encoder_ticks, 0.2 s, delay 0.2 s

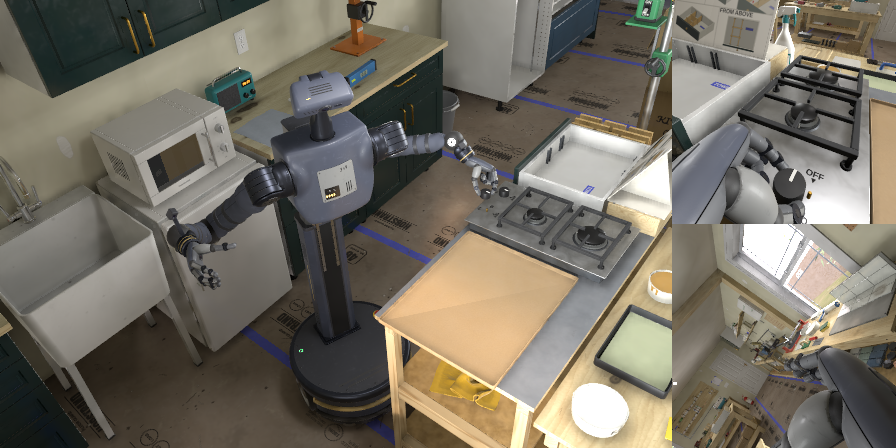R joints -39 31 78 133 112 -47 59, 327 -440 1260, 67 74 7, 74 -67 -1, 96, tips 15 -12 123, 21 106 124, 4 106 125, -13 107 122, -28 104 102. L joints -54 8 73 123 79 -55 23, 182 549 966, 56 -31 -77, -48 -88 1, 21, tips 15 -20 124, 15 -68 126, 7 -45 65, -10 -43 57, -22 -41 52. Torso joints 755. Base. Camera 1506 -578 2269, -72 29 -63, 45 89 -11
1600,2396,2938,3556,3326,1516,2716,96,15,-12,123,21,106,124,4,106,125,-13,107,122,-28,104,102,1435,2143,2876,3453,2945,1427,2315,21,15,-20,124,15,-68,126,7,-45,65,-10,-43,57,-22,-41,52,755,0,0,2048

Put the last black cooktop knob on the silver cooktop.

1600,2396,2937,3556,3325,1516,2716,96,15,-12,123,21,106,124,4,106,125,-13,107,122,-28,104,102,1444,2140,2862,3462,2923,1436,2323,5,15,-27,123,15,-61,124,7,-45,65,-11,-43,56,-22,-41,52,755,0,0,2048
